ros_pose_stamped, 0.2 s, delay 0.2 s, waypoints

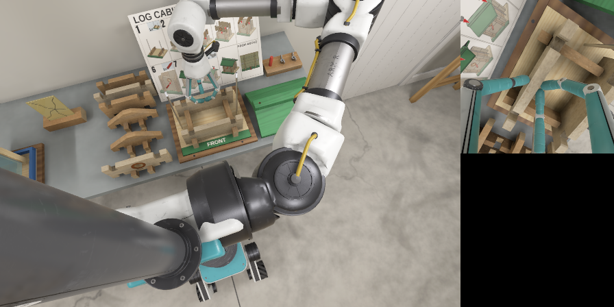R 456 -143 93, 2 -1 -100, -100 3 -2, 16, tips 0 -21 199, 6 9 197, -7 9 196. Base. Camera -38 -97 792, 35 -9 -93, -32 -95 -3
pose: {position: {x: 0.4559, y: -0.1430, z: 0.0929}, orientation: {x: -0.698, y: 0.716, z: -0.009, w: 0.005}}
gripper: {position: 0.0164}
thumb: {thumb_x: 0.0000, thumb_y: -0.0211, thumb_z: 0.1988}
index: {index_x: 0.0065, index_y: 0.0092, index_z: 0.1965}
middle: {middle_x: -0.0067, middle_y: 0.0092, middle_z: 0.1964}
base: {forward: 0.0000, left: 0.0000, turn_left: 0.000}

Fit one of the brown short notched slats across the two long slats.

pose: {position: {x: 0.4718, y: -0.0956, z: 0.1229}, orientation: {x: -0.698, y: 0.716, z: -0.008, w: 0.004}}
gripper: {position: 0.0387}
thumb: {thumb_x: 0.0000, thumb_y: -0.0267, thumb_z: 0.2002}
index: {index_x: 0.0218, index_y: 0.0130, index_z: 0.1989}
middle: {middle_x: -0.0223, middle_y: 0.0129, middle_z: 0.1996}
base: {forward: 0.0000, left: 0.0006, turn_left: 0.000}
